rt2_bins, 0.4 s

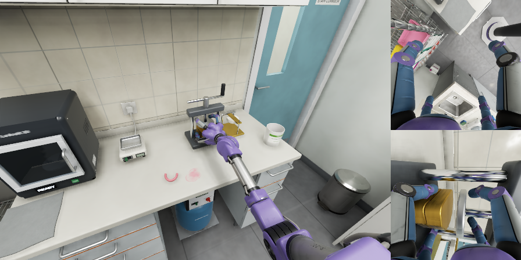R 852 -360 104, 99 3 -17, 14 -70 70, 110, tips 0 -70 178, 54 0 179, 0 59 179, -76 2 179. L 432 662 483, 0 0 -100, 0 -100 0, 195, tips 0 110 179, 110 0 179, 0 -110 179, -110 0 179. Camera 102 -30 665, 76 -28 -59, -34 -94 0

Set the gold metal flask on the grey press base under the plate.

0 120 128 130 128 128 128 111 128 128 128 128 128 128 128 128 128 131 126 127 128 128 128 128 128 128 0 128 128 128 128 128 128 128 128 128 128 128 128
